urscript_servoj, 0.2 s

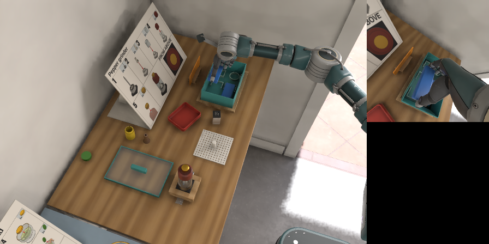R joints 87 49 -83 58 61 -89 101, 663 -444 115, 15 24 -96, 0 -97 -24, 96, tips 15 -12 123, 21 104 125, 5 103 125, -12 98 122, -28 98 106. Torso joints 602. Base. Camera 465 539 1205, 18 -54 -82, -95 -32 0
servoj([1.5154, 0.8605, -1.4401, 1.0079, 1.0665, -1.5582, 1.7673])
rq_move(0)
set_thumb([0.015, -0.012, 0.123])
set_index([0.021, 0.104, 0.125])
set_middle([0.005, 0.103, 0.125])
set_ring([-0.012, 0.098, 0.122])
set_little([-0.028, 0.098, 0.106])
set_torso([0.602])
set_base([0.000, 0.000, 0.0000])

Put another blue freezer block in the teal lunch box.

servoj([1.5070, 0.8681, -1.4423, 1.0316, 1.0596, -1.5565, 1.7854])
rq_move(28)
set_thumb([0.014, 0.009, 0.125])
set_index([0.020, 0.079, 0.129])
set_middle([0.004, 0.088, 0.125])
set_base([0.000, 0.000, -0.0004])
